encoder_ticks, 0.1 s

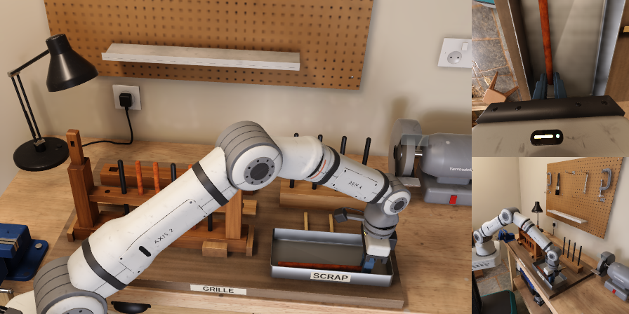R joints 49 51 74 2 58 26, 488 -486 52, -1 7 -100, 97 23 0, 12. Torso joints 546. Camera -455 -477 1001, 77 26 -58, 32 -95 1
2608,2632,2887,2072,2712,2346,12,546

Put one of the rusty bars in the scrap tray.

2607,2633,2893,2070,2701,2348,0,546
